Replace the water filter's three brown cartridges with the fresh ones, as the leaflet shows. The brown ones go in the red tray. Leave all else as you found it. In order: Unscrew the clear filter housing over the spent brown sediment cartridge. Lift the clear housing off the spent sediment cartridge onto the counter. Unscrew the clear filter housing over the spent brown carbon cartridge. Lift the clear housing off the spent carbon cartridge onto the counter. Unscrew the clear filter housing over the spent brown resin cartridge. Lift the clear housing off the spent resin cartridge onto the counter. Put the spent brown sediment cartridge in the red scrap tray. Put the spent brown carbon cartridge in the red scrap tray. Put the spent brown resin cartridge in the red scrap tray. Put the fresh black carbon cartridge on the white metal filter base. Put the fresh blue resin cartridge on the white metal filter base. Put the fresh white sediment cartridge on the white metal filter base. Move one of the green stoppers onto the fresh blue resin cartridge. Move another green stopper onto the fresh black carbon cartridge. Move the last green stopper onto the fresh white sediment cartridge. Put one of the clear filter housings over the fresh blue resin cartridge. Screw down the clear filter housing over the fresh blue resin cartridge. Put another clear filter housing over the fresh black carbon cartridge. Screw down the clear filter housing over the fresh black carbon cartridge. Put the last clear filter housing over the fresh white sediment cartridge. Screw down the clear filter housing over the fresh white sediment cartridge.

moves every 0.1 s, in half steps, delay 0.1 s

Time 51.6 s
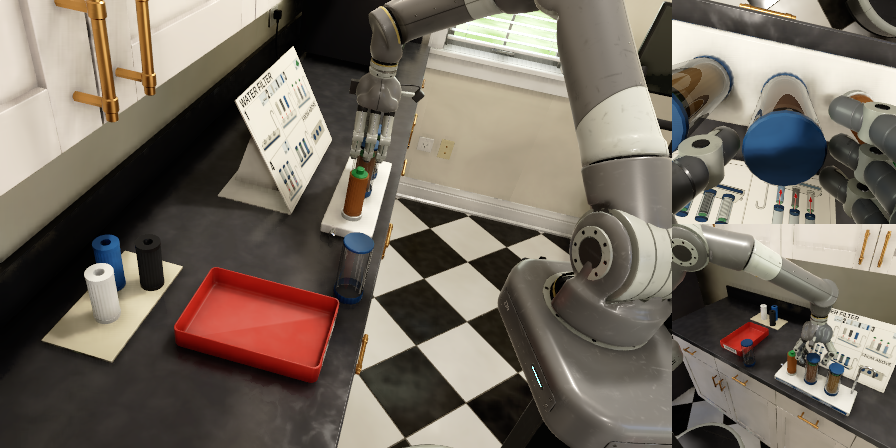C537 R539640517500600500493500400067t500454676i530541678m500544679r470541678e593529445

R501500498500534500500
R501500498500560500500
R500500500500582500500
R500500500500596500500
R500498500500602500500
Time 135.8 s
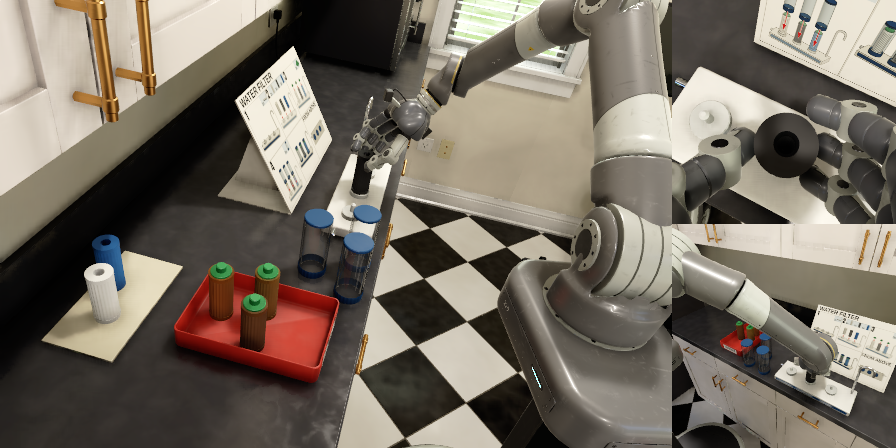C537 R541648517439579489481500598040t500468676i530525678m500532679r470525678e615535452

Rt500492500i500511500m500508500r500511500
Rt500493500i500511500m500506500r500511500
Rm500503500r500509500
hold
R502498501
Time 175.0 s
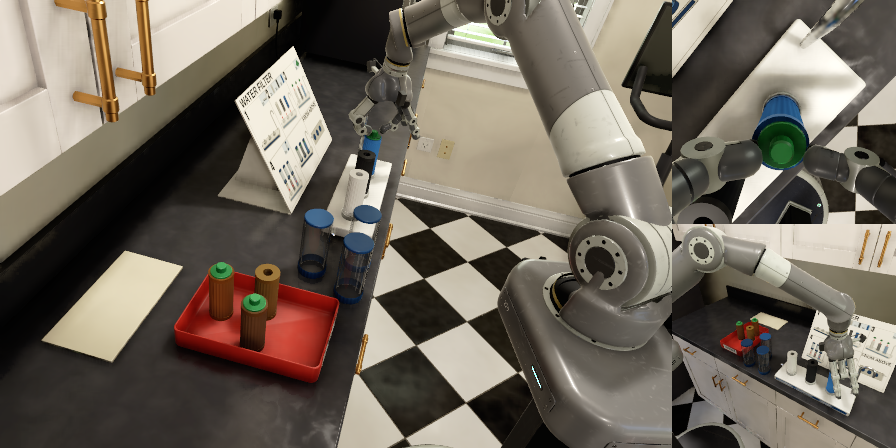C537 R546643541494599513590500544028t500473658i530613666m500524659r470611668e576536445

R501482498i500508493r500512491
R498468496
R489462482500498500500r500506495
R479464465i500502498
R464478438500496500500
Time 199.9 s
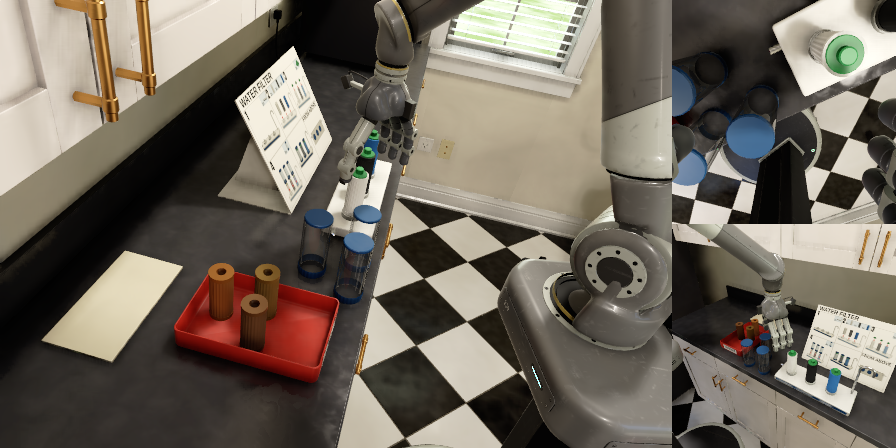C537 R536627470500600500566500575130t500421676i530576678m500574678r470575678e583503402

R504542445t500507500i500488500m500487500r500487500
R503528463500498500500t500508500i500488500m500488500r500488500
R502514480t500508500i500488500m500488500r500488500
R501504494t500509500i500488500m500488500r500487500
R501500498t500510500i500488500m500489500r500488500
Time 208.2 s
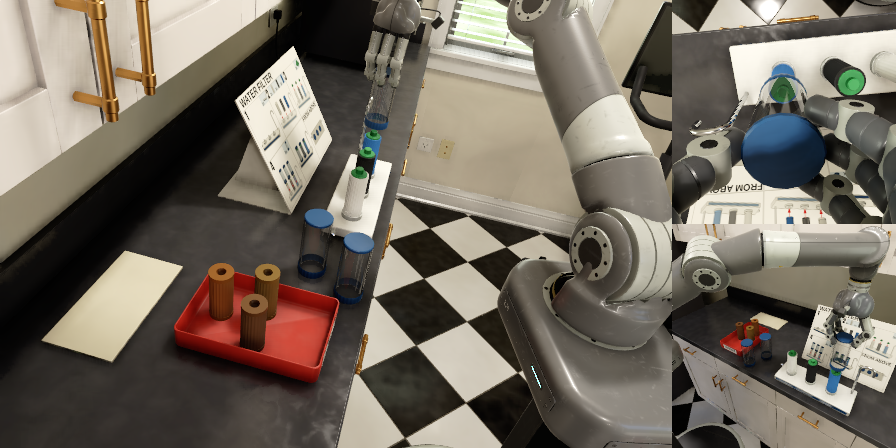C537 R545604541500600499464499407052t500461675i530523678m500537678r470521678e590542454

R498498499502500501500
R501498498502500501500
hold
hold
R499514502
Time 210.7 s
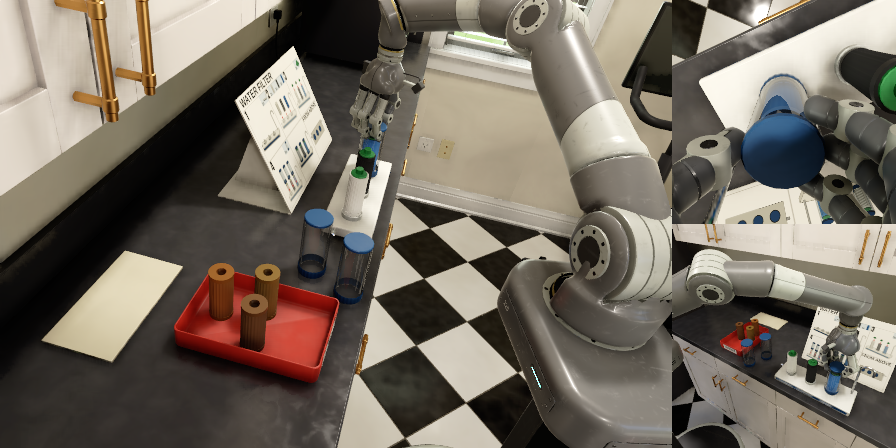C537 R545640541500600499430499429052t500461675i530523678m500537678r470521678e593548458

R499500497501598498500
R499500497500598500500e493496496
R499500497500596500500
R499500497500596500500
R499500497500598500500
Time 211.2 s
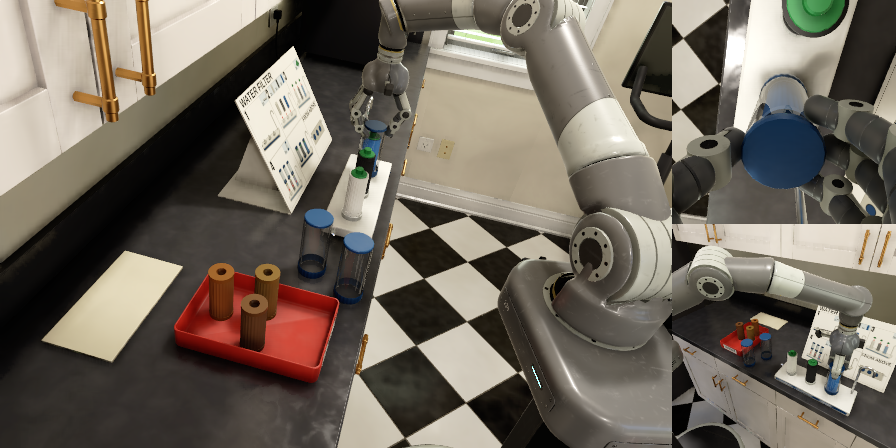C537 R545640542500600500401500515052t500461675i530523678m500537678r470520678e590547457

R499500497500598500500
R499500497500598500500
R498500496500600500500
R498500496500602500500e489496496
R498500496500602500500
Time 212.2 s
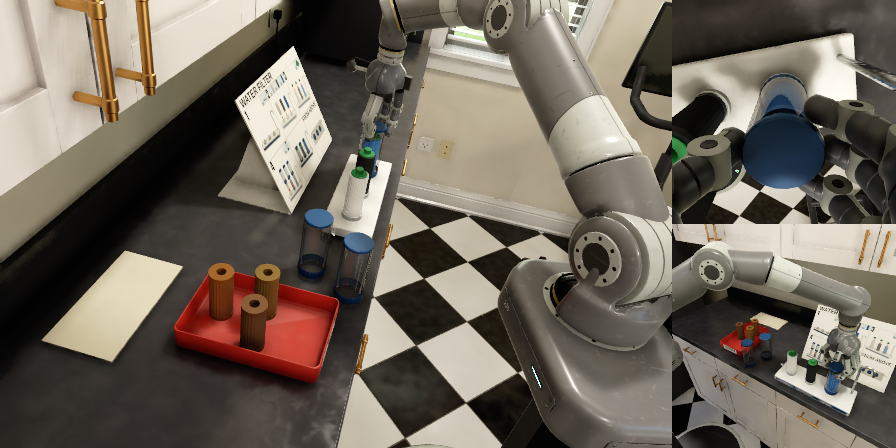C537 R546640541500600500553500585052t500461675i530523678m500537678r470521678e581545453

R497500498500600500500
R497500498500602500500
R498500499500602500500e486504497
R497500501500602500500
R497500501499602502500
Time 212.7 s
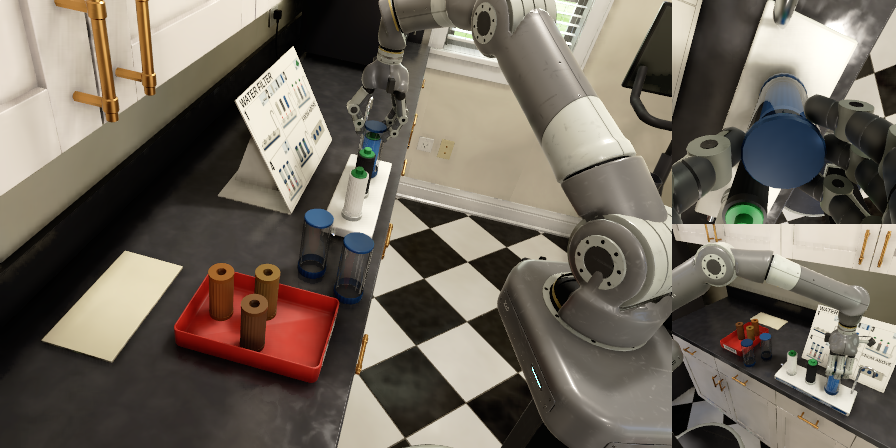C537 R545640541500600500600500503052t500461675i530523678m500537678r470521678e575545451

R498500499500602500500
R498500499500602500500
R498500499500602500500
R498500499500602500500
R500500500500602500500
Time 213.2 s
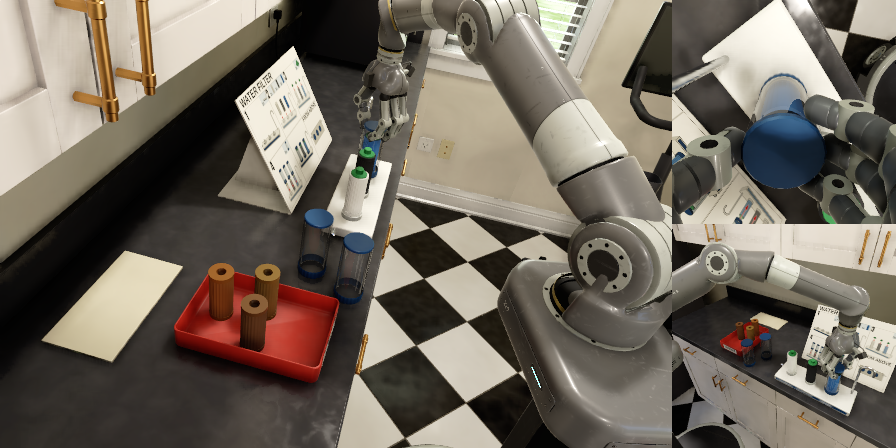C537 R545640541500600500548500412052t500461675i530523678m500537678r470521678e568547448

R500500500500602500500e484506496
R500500500500586500500t500514497i500492498m500492499r500492498
R500500500500556500500t500501500i500499500m500499500r500499500e477512492
R501502498501536498500t500498500i500501500m500501500r500501500e461520487
R501502498501530498500t500498500i500503500m500503500r500503500e453528485
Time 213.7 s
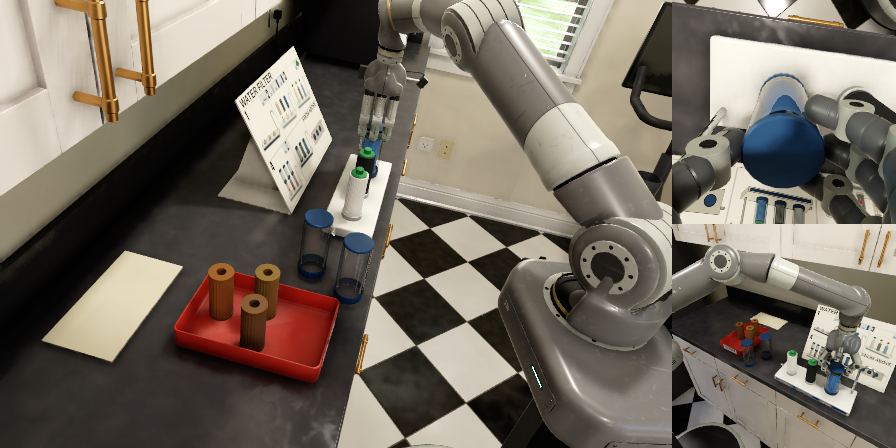C537 R545640541500600500480500402056t500459676i530524678m500538678r470521678e561551446

R500502500500518500500t500497500i500504500m500504500r500504500
Rt500493500i500513500m500508500r500513500
Rt500490500i500519500m500506500r500520500
Rt500494500m500502500
Rt500499500i500509500
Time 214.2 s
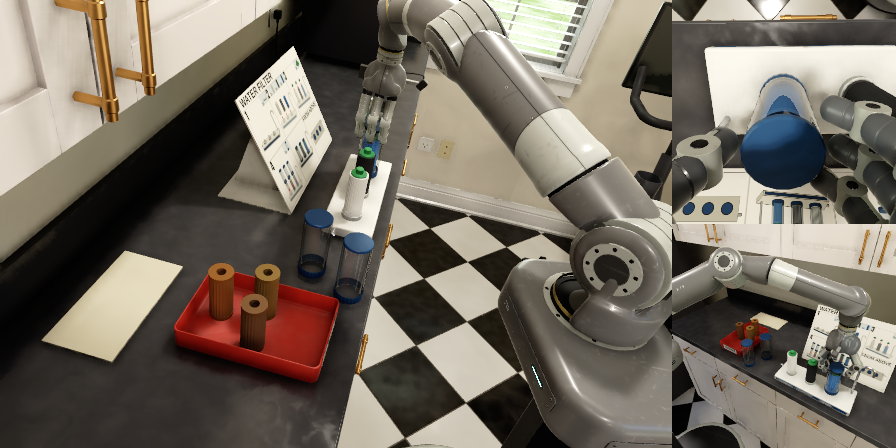C537 R545641541500600500472500404071t500451676i530541678m500545678r470539678e558553445

R500498500500494500500t500504500r500504500
R500498500500472500500
R500500500500448500500
R500500500500424500500
R500498500500406500500
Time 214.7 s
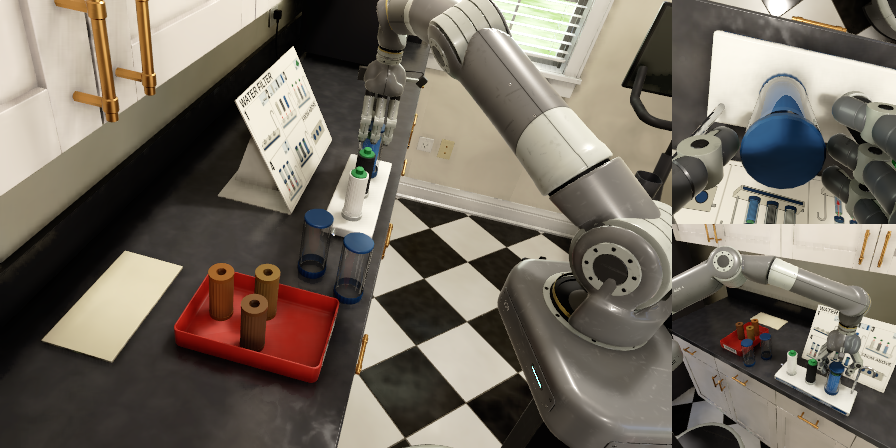C537 R545641541500600499501499400066t500454676i530543678m500544678r470543678e559552446

R501498498500398500500
R501498498500398500500
R500500500499398502500
R500500500499398502500
R502500501500398500500
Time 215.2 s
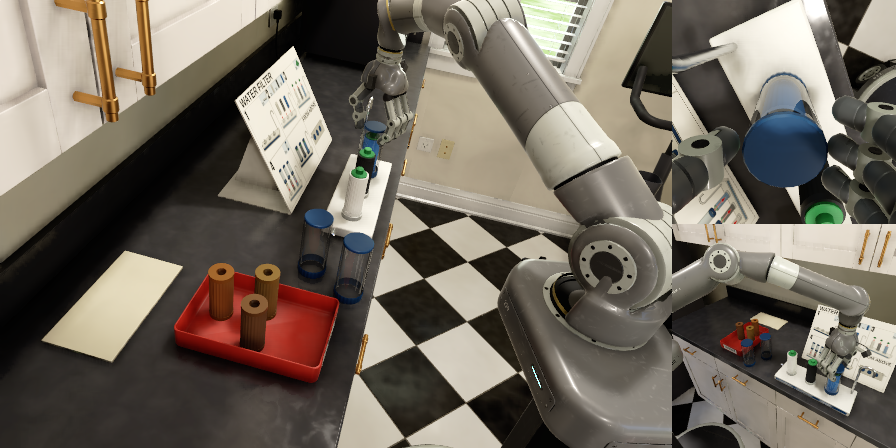C537 R545641541500600499584500446066t500454676i530543678m500544678r470543678e564549447

R500498500500398500500
R500498500499400502500
R500498500499400502500
R500498500500398500500
R499500497500398500500
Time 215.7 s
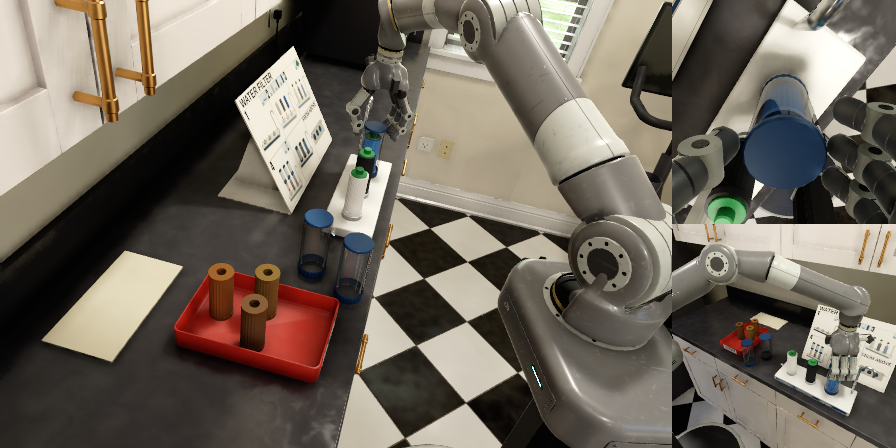C537 R545640541500600500591500541066t500454676i530543678m500544678r470543678e570547449

R499500497499398502500
R502500501499398502500
R502498501500400500500
R500498500500400500500
R498498499500398500500
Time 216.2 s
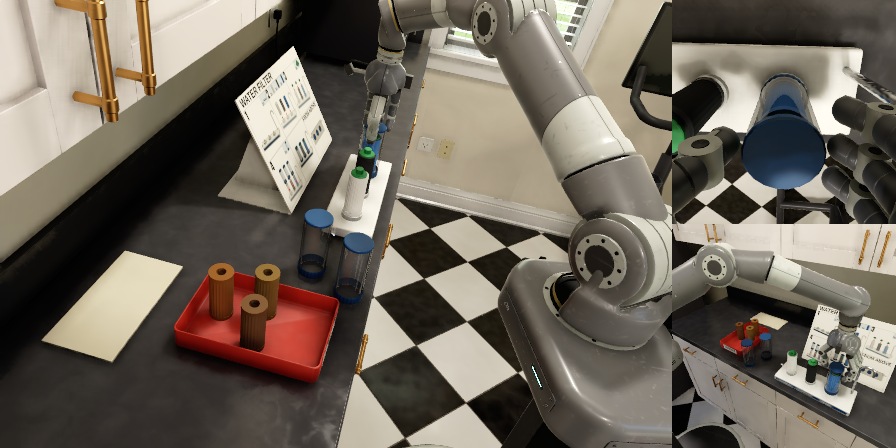C537 R545640541500600500515500599066t500454676i530543678m500544678r470543678e575545451

R501500498500398500500
R501500498499398502500
R500500500499398502500
R500500500500400500500
R498500499500400500500e523504508
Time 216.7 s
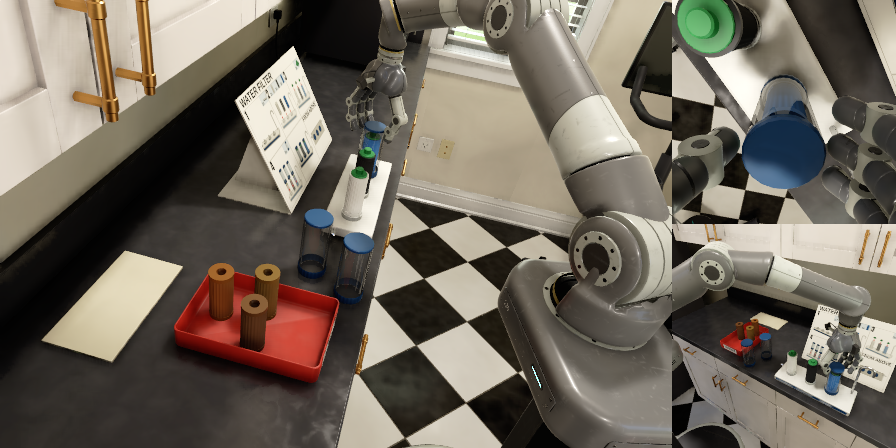C537 R545640541500600500419500558066t500454676i530543678m500544678r470543678e582545453

R500500500500398500500
R502500501500398500500
R500498500500400500500
R499498497500400500500
R499500497500400500500
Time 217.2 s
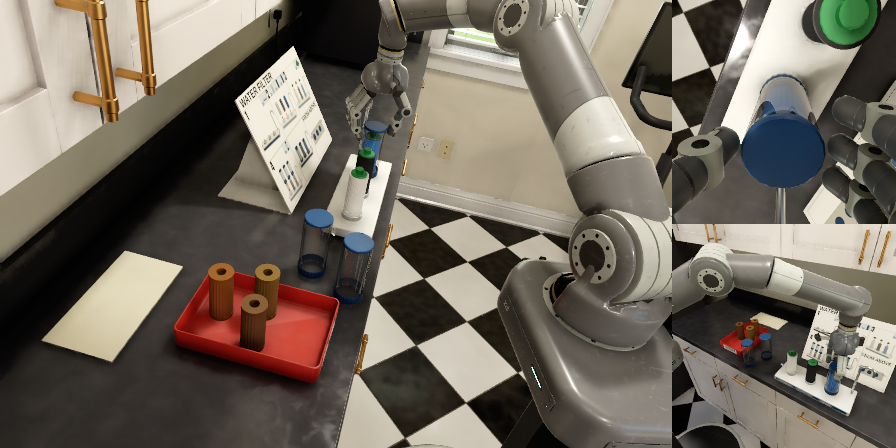C537 R545640541500600500404500473066t500454676i530543678m500544678r470543678e586546455

R500500500500402500500
R500500500500402500500
R500500500500404500500t500502500i500497500m500497500r500497500
R500500500500418500500t500511500i500489500m500489500r500490500
R500500500500436500500t500506499i500497499m500497499r500497499
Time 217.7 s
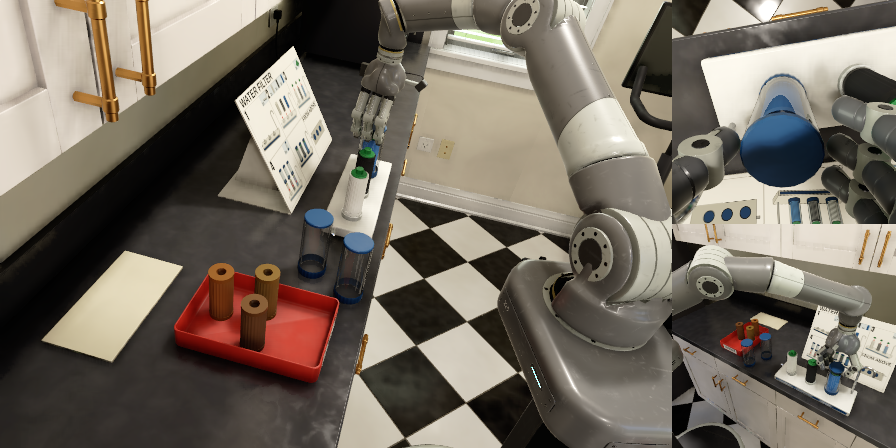C537 R545640541500600500472500404061t500456676i530541678m500541678r470540678e590547457

R500500500500464500500t500501500i500498500m500498500r500498500
R500500500500488500500t500501500i500499500m500499500r500499500
Rt500512498i500492499m500492499r500493499
Rt500524494i500486497m500486497r500487497
Rt500530491i500484496m500483496r500484496
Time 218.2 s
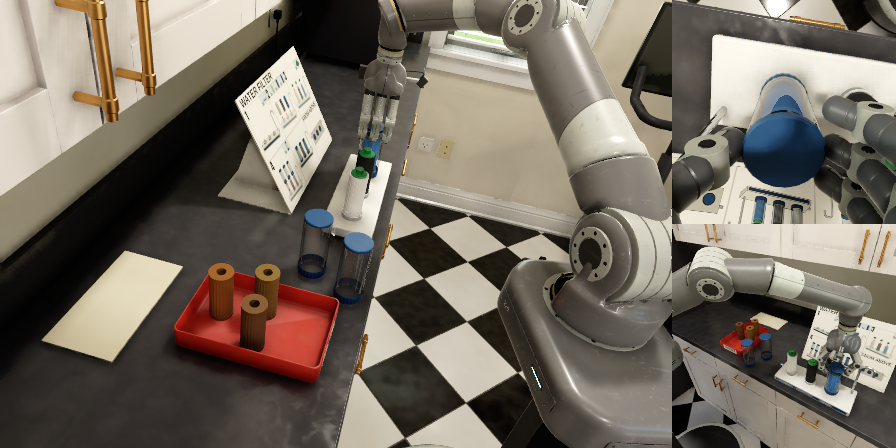C537 R545640541500600500488500401055t500460676i530534678m500538678r470534678e591547457

R499498497500508500500t500527491i500489497m500482496r500489497
R499498495500518500500t500526492i500492498m500478495r500493499
R499498495500548500500t500522494i500494499m500479496r500497500e501496498
R499498495500582500500t500520495i500496500m500481497r500499501
R499498495500598500500t500517496i500497500m500483497r500500501
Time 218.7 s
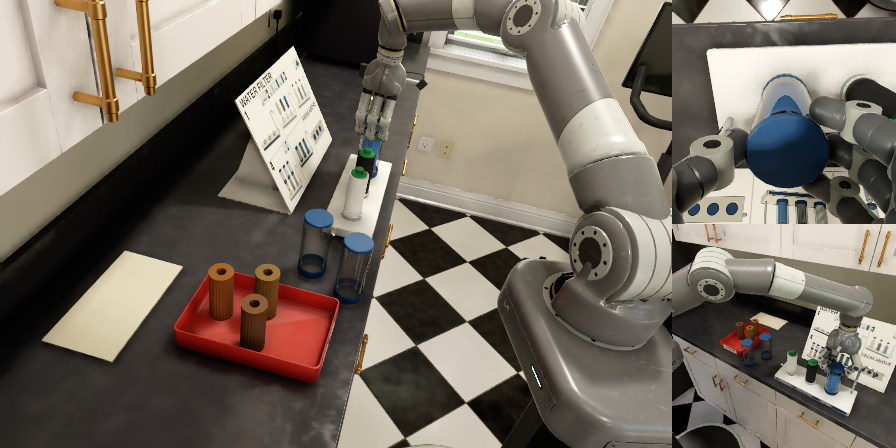C537 R545640542500600500462500408053t500463675i530526676m500539678r470525676e591548457

R499498495500602500500t500516496i500498500m500485497r500501500
R496500495500602500500t500515497i500499500m500486498
R496500495500602500500t500513497r500502500
R496500495501602498500t500512498i500500499
R495500497501602498500i500501500
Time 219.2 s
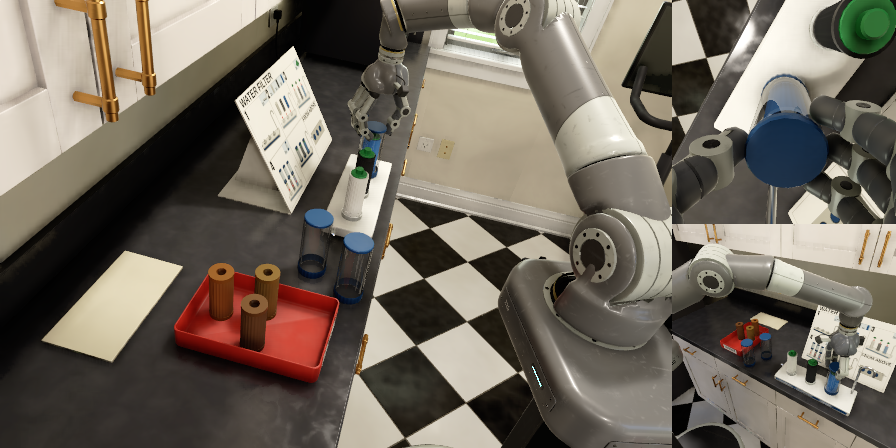C537 R546640542500600500402500480053t500463676i530527677m500539679r470526676e587546456

R495500497500600500500
R497500498500600500500t500513497m500487497
R497500498500602500500e487498495
R496500500500602500500i500499500m500487498
R496500500500600500500
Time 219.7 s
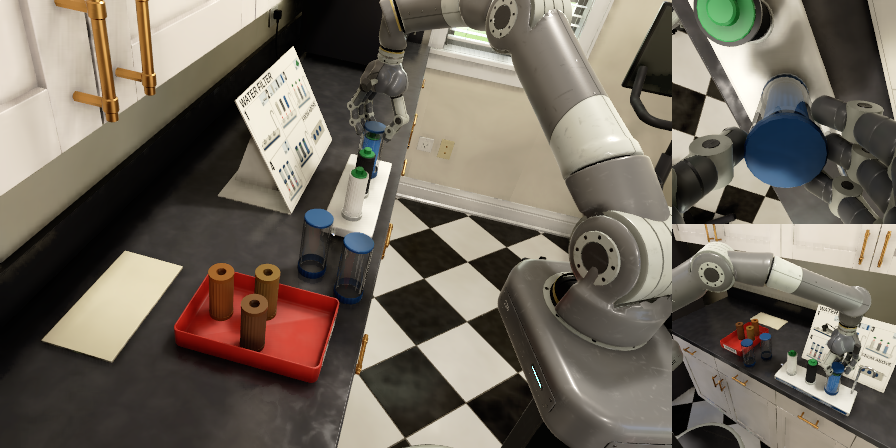C537 R546640541500600500428500570053t500462676i530528677m500539678r470527676e582545454

R496500500500600500500
R496500500500602500500
R497500501501604498500
R497500501501606498500
R497500501500606500500
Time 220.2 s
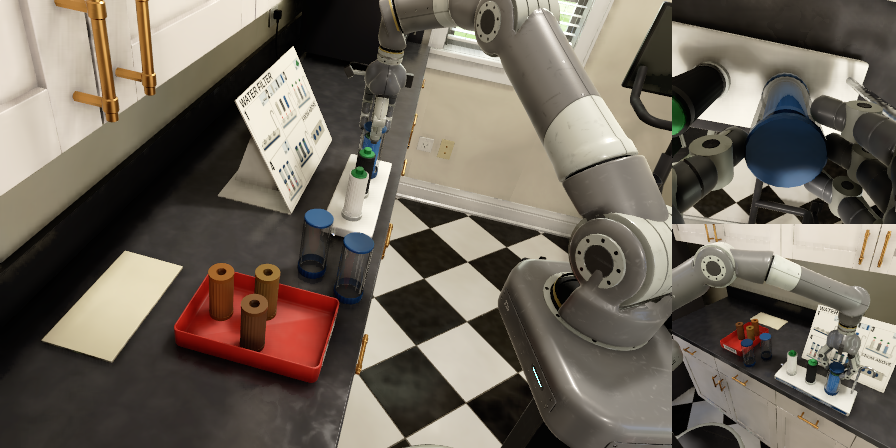C537 R545640541500600500518500598053t500462676i530527677m500539679r470527676e577545451

R499500502500606500500
R499500502500606500500
R499500502500606500500
R500500500500606500500e485504494
R500500500500604500500
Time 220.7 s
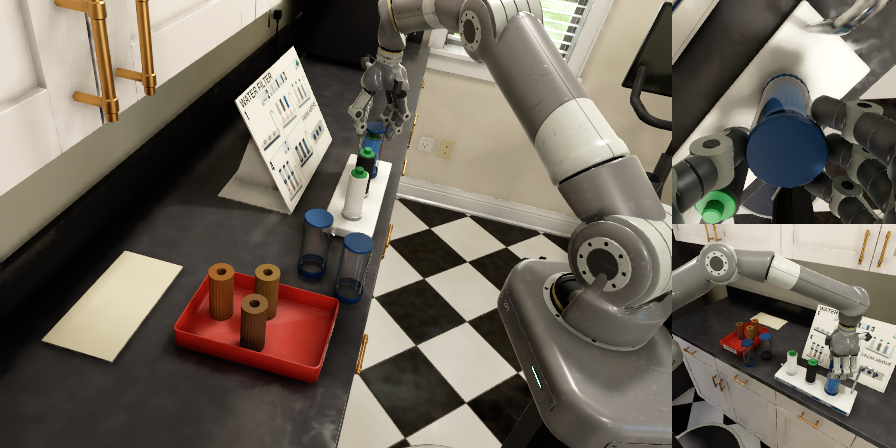C537 R545640541500600500594500535053t500463676i530528677m500539679r470527676e570546449

R502500501500604500500t500511498
R503500499500604500500
R503500499500606500500
R501500498500606500500
R501500498500604500500m500488497
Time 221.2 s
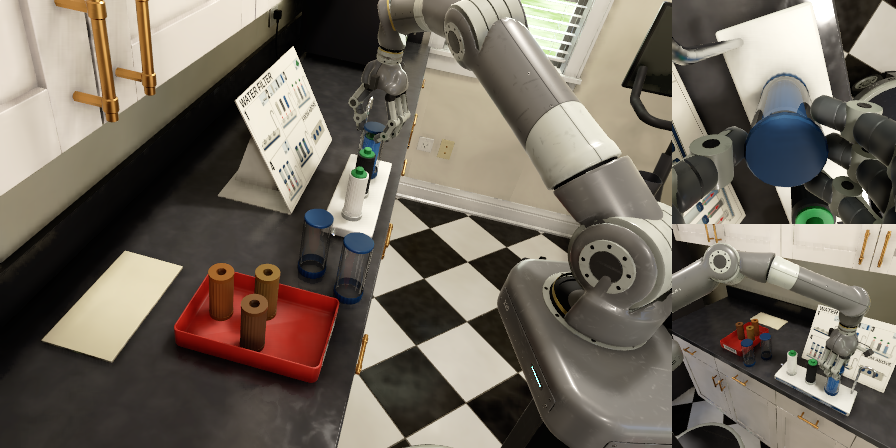C537 R545641542500600500572500431054t500462676i530527677m500539679r470527676e563549447

R501500498500604500500
R502500497500604500500
R500500496500600500500t500508498i500501500m500491498
R500500496500582500500t500502500i500501500m500498500
R499500497498560499500t500499500m500501500r500501500
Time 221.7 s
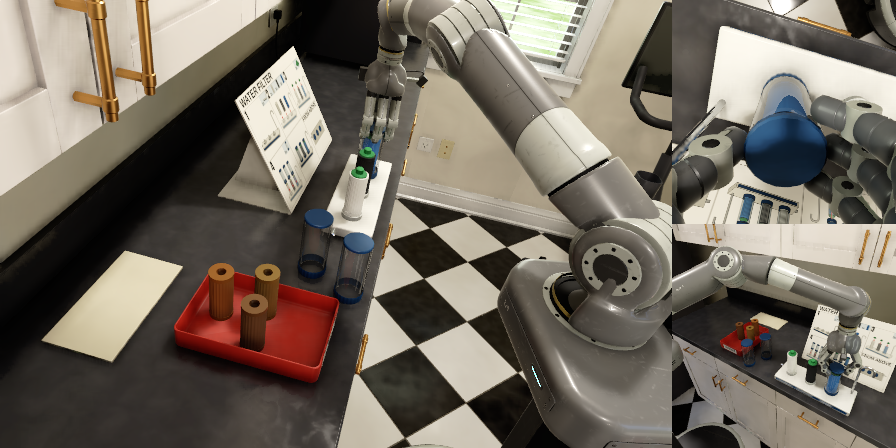C537 R545641542500600500493500400054t500462676i530528677m500539678r470527676e558552445

R499500497498532499500t500498500i500502500m500503500r500503500
Rt500497500i500504500m500504500r500504500
Rt500496500i500506500m500505500r500506500
Rt500493500i500512501m500504500r500512501
Ri500511501m500501500
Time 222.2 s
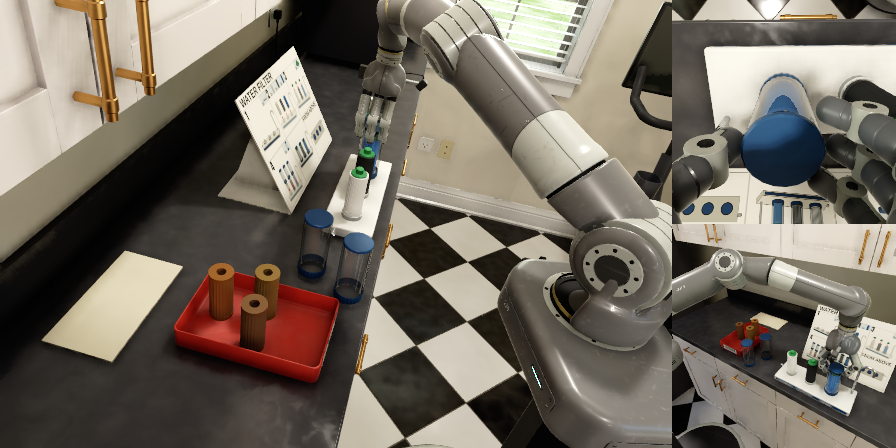C537 R545641541500600500472500404063t500457676i530532677m500543679r470532676e557554445

Rt500498500r500509502
R500500500500494500500r500505501
R501500498500470500500i500502500
R500498500500444500500
R500498500500420500500
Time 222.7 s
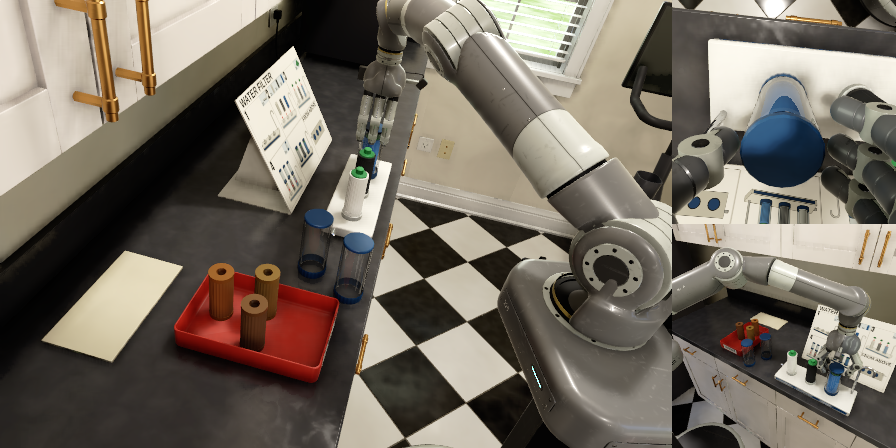C537 R545641541500600500489500401067t500454676i530542678m500544679r470543678e557554445

R501500498500404500500
R500500500500400500500
R500498500500400500500
R500500500499398502500
R501500498499398502500e529484510
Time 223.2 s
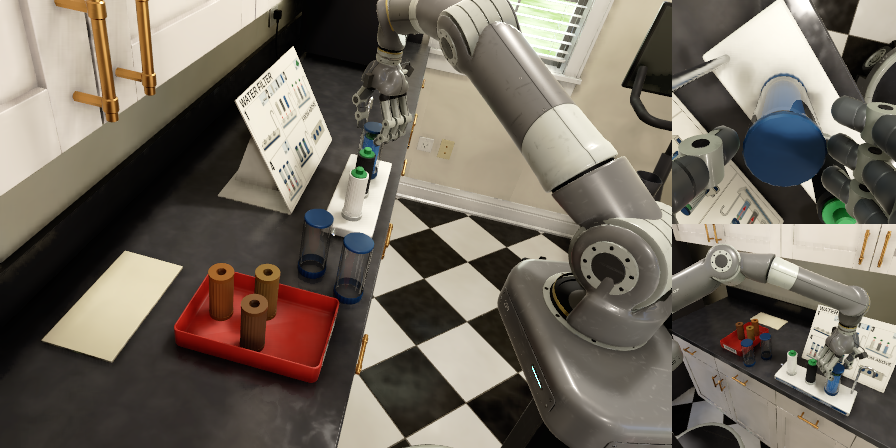C537 R545641541500600500580499440067t500454676i530543678m500544679r470543678e563550447

R500498500500398500500
R500498500500398500500
R500500500500398500500
R500498500499400502500
R501498498499400502500
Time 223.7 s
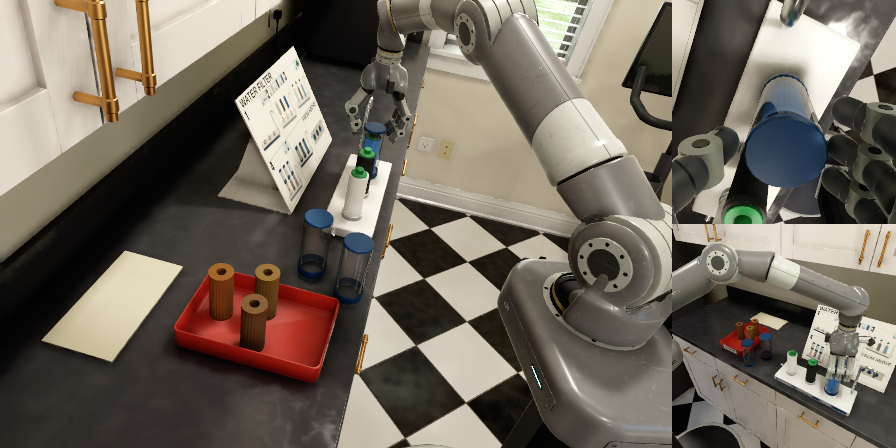C537 R545641541501600500597500525067t500454676i530543678m500544679r470543678e568547449

R501500498500398500500
R500500500500398500500
R500500500499398502500
R500498500499398502500
R501498498500400500500
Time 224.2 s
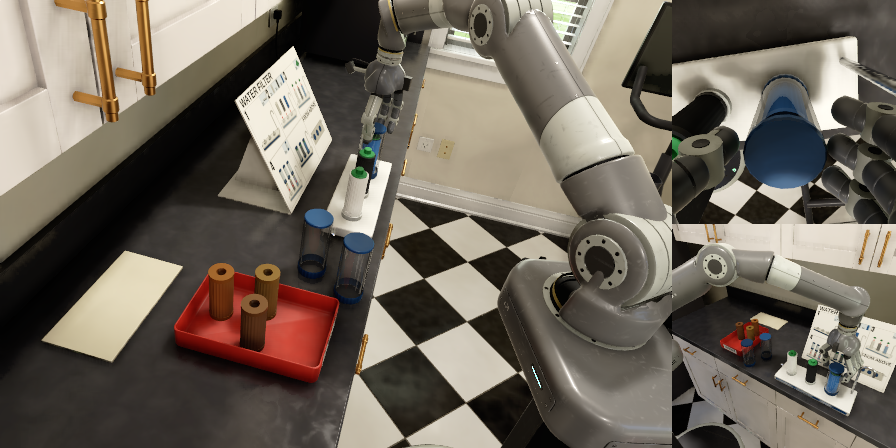C537 R545641541500600500532500595067t500454676i530543678m500544679r470543678e574546451

R498498499500400500500
R500500500500398500500e526500510
R500500500500398500500
R502500501500398500500
R499500497500398500500
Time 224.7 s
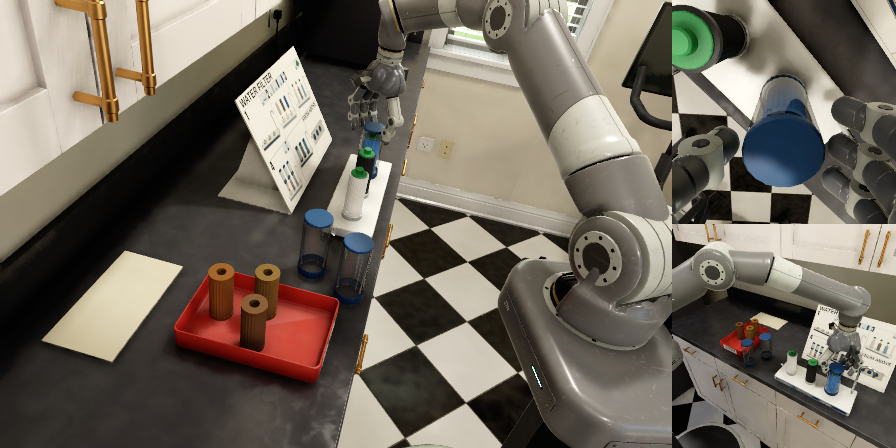C537 R545640541500600500430500572067t500454676i530543678m500544679r470543678e581545453

R499500497500400500500
R500498500500398500500
R502500501500398500500
R500500500500398500500
R500500500500400500500
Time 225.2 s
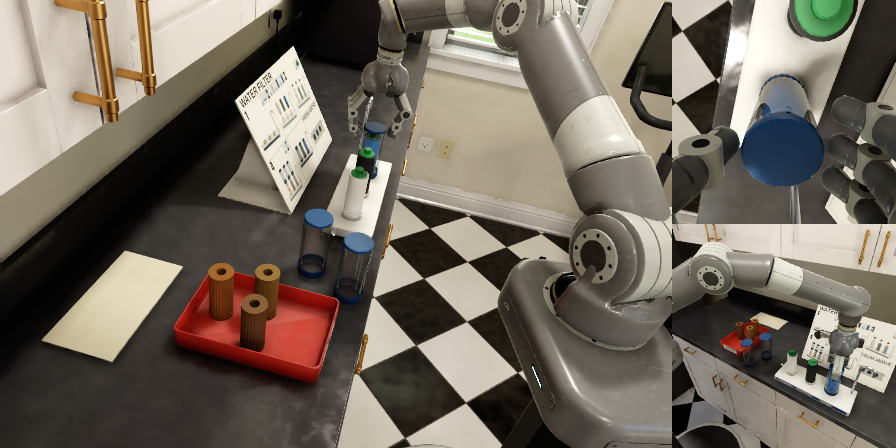C537 R545640541500600500401500490067t500454676i530543678m500544679r470543678e585545455

R500500500500402500500
R500500500500402500500
R500498500500402500500
R501498498500406500500t500504499i500497500m500496499r500497500
R501500498500420500500t500511499i500490500m500489499r500490500e517508507
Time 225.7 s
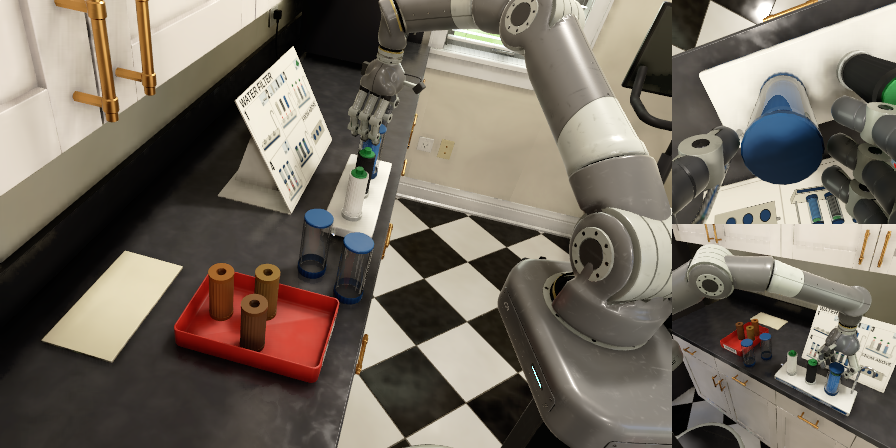C537 R545640541500600500452500413067t500454676i530543678m500544679r470543678e589546456

R500502500500438500500t500507499i500497500m500496499r500497500
R500500500500466500500t500501500i500498500m500498500r500498500
R498500499t500502500i500499500m500499500r500499500
Rt500513498i500492499m500492499r500492499
R498500499500500500500t500525493i500487497m500487497r500486497
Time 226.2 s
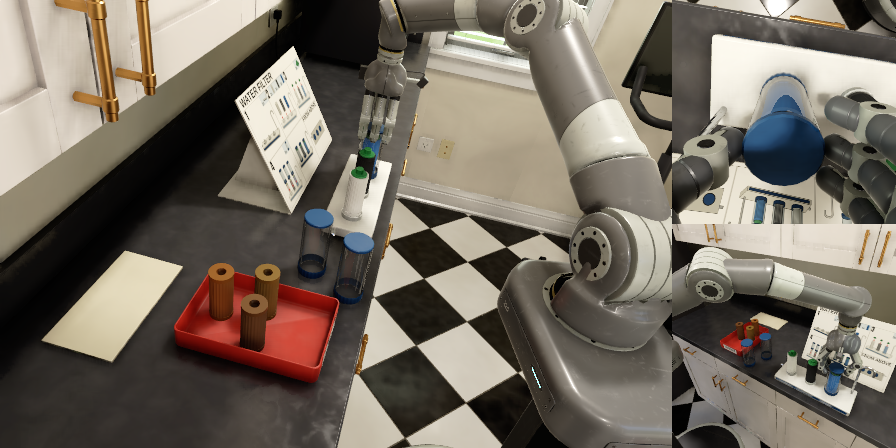C537 R545640541500600500488500401057t500459676i530537678m500539678r470537678e592547457

Rt500530491i500485497m500484497r500485497
Rt500527491r500490497
R499498495500508500500t500525493i500493499m500479496r500493499
R499498495500520500500t500522494i500495499m500480496r500497499
R499498495500552500500t500520495i500497500m500482497r500498500
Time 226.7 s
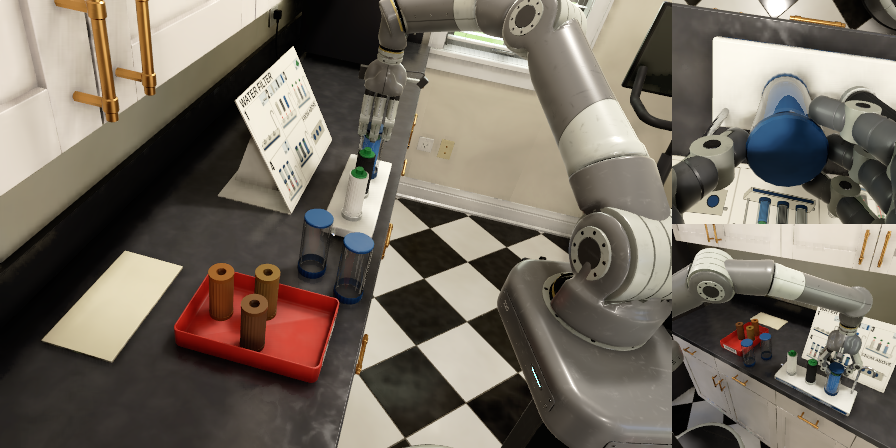C537 R545640542500600500481500402053t500463675i530526676m500539678r470525676e591548457

R499498495500584500500t500518496i500499500m500484498r500499500
R499498495500600500500t500516496r500501500
R496500495500602500500t500518495i500498499m500483497r500499500
R496500495500602500500t500527491i500493498m500478495r500494498
R496500495500602500500t500529491r500493498
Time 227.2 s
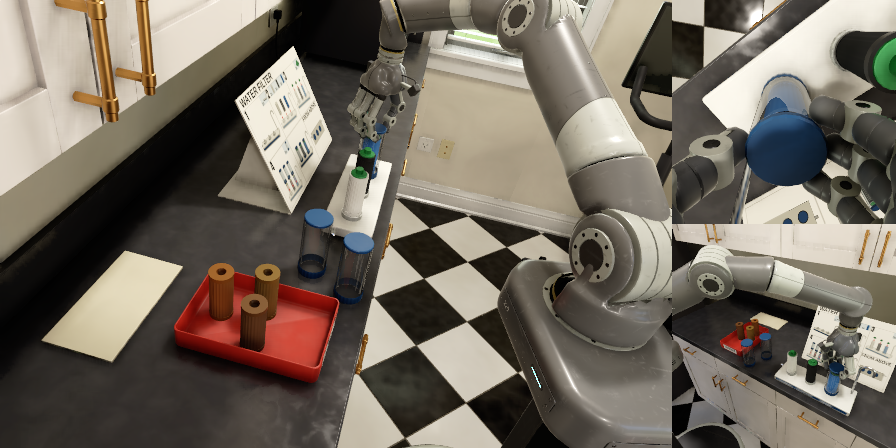C537 R546640542500600500416500445053t500463676i530526676m500539678r470526676e588547456

R495500497500602500500t500530490i500492498m500477495r500493498e487494495
R495500497500602500500
R495500497500602500500i500492498m500476495
R494498499501602498500
R494498499501602498500
